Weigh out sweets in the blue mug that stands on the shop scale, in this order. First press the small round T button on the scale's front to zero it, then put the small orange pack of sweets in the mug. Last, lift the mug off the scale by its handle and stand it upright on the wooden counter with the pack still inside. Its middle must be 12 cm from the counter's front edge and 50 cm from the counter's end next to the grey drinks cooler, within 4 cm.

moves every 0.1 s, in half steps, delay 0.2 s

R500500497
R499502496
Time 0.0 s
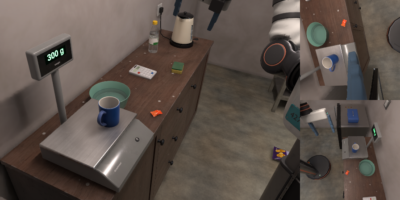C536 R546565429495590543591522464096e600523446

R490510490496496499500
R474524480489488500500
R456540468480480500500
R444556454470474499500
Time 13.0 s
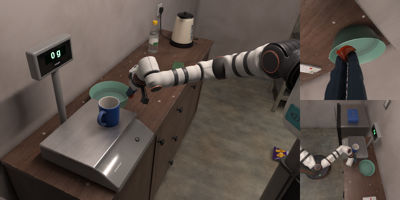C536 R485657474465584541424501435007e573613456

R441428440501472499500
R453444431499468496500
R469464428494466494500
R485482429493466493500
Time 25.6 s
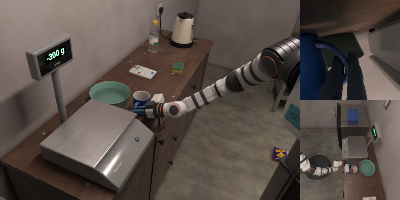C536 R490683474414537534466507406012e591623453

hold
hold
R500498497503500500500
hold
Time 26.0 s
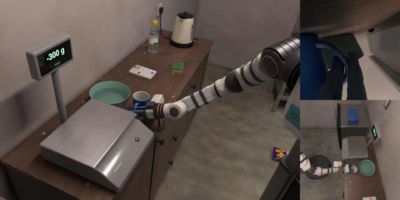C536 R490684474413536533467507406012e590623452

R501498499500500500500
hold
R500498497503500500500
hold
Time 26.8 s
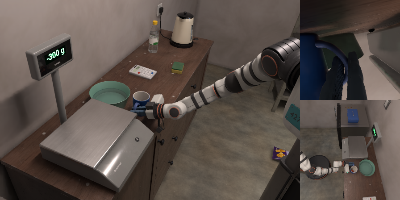C536 R490684474413536534467508406012e590623452

hold
hold
R503496497497500500500
R507492493492504503500
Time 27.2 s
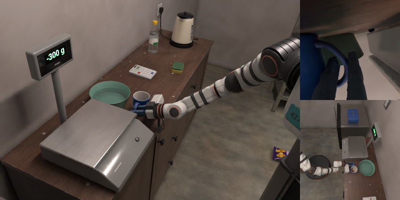C536 R490684474413536534467507406020e590623452

R515486487487506504500
R538474478492504503500
R555460470497506503500
R550440460500512503500
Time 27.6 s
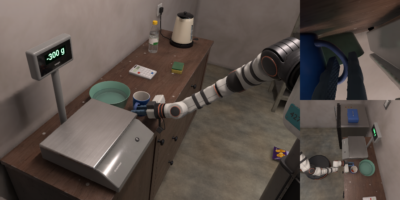C536 R492682473413536534464501407020e593623453

R536430454501516501500
R525434457501518499500
R517444466500516500500
R512458476501512501500
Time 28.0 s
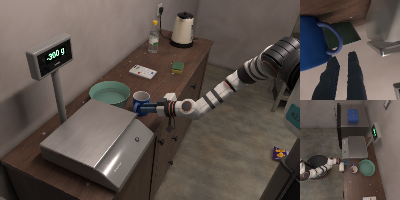C536 R503669464417537541455500410020e604615460

R508472483501508501500
R504484490
hold
hold
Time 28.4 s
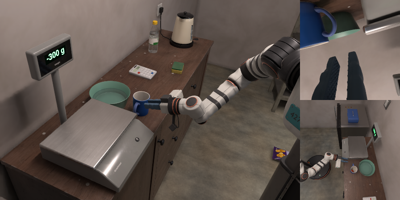C536 R506661460420537548449500414020e604615460

hold
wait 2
R499500496
hold
hold
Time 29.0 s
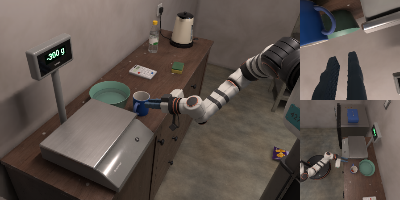C536 R506661460420536548448500414020e604614460

hold
hold
hold
hold
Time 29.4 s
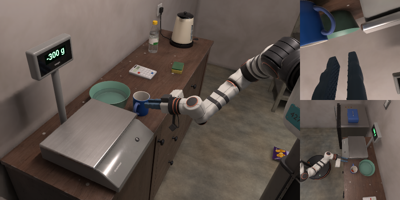C536 R506661459420536548448500414020e605615460

hold
hold
hold
hold
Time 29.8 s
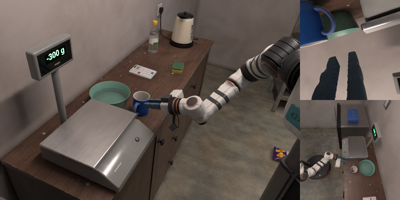C536 R506661459420536548449500414020e605615460

hold
hold
hold
hold
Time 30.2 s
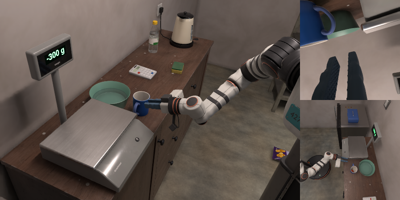C536 R506661459420536548449500414020e605615460

done
